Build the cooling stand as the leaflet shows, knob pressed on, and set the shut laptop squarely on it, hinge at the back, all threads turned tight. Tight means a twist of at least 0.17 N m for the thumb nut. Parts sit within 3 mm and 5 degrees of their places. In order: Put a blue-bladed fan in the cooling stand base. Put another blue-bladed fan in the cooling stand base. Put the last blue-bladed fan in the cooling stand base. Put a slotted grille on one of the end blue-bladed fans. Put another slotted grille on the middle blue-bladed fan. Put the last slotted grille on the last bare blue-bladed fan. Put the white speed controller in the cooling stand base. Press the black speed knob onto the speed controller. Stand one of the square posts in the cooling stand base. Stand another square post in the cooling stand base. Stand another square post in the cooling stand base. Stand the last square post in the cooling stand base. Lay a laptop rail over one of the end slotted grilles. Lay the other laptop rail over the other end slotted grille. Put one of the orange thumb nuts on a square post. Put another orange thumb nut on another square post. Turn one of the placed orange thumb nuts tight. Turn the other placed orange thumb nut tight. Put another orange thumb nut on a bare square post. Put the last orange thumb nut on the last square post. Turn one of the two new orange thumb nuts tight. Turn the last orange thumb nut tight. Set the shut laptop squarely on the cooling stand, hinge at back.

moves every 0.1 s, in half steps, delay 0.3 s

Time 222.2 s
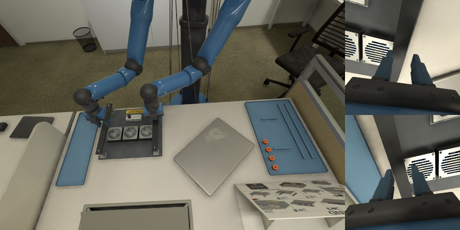C556 R397688363500600500600500496038e436648430 L467688367500600500599500515038e526643418

R592498472501548498500 L601518505501434498500
R590498471501548498500 L599520504500434500500
R592496472500548500500 L601520505500434500500
R595494472500548500500 L601518505500436500500
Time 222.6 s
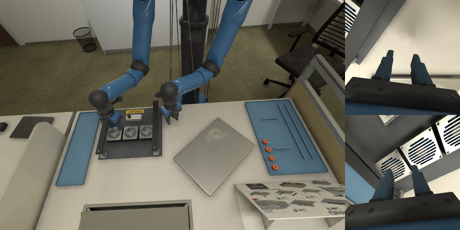C556 R417686357499600500593501463038e444650429 L489689368500600500581500559038e539652424

R593496471498548499500 L599518504500436500500
R592496472498548499500 L592518505501440498500
R592496472500548500500 L580516505501448498500
R590496471500548500500 L555510504501464498500
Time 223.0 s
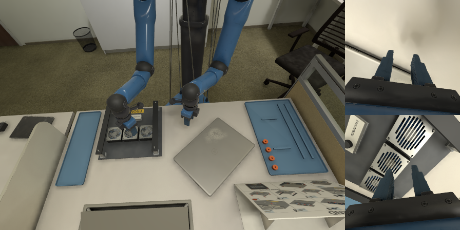C556 R438685351499600501573501431038e452650426 L512693369499600500542501591038e553658432

R592498472498548499500 L524504502
R591506474499548497500
R588516472499546497500
R582530474500542500500
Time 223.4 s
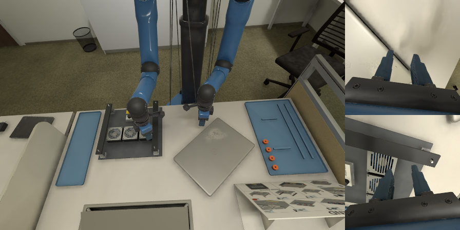C556 R459685345499600500543501410038e460648422 L527696370499600500509500600038e560660439

R576548477500540500500
R566554482498534499500
R556548484498528499500
R537534489498520499500
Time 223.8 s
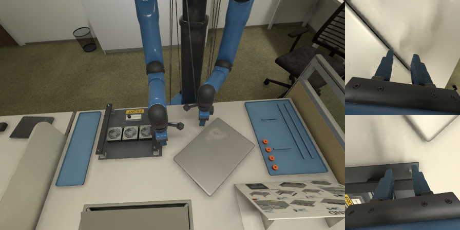C556 R478690339499600501510501401038e468644417 L527696370500600500509500600038e560660439

R515514495498510499500
hold
hold
hold
